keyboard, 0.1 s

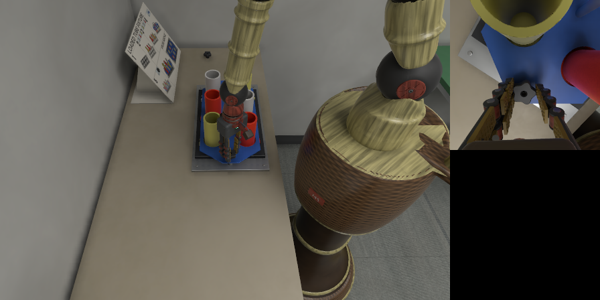R 28 818 668, -1 100 2, 78 0 63, 36. Base. Camera 895, 1 77 64, 100 -1 0

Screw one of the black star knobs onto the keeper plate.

> e11 x10
